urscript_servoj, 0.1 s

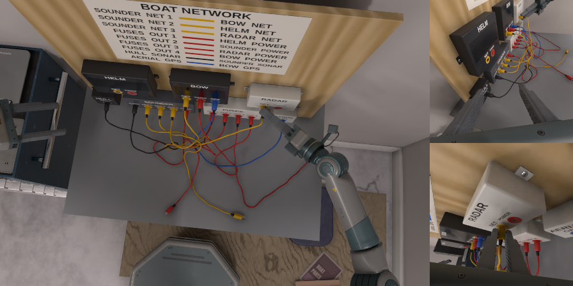R joints 40 49 -44 90 -77 32 30, 730 -234 215, 61 72 -32, -1 -40 -91, 16. L joints 53 69 -53 90 -58 58 -59, 631 379 265, 37 -72 -58, -89 -45 0, 74. Torso joints 828. Base. Camera 394 -110 1271, 21 2 -98, 11 -99 0
servoj([0.6961, 0.8594, -0.7627, 1.5768, -1.3426, 0.5628, 0.5162]) # right
rq_move(224) # right
servoj([0.9216, 1.1994, -0.9197, 1.5632, -1.0193, 1.0174, -1.0227]) # left
rq_move(107) # left
set_torso([0.828])
set_base([0.000, 0.000, 0.0000])

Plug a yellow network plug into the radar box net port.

servoj([0.6960, 0.8661, -0.7655, 1.5853, -1.3477, 0.5639, 0.5220]) # right
rq_move(255) # right
servoj([0.9202, 1.2029, -0.9190, 1.5681, -1.0181, 1.0152, -1.0222]) # left
set_base([0.000, 0.000, 0.0001])
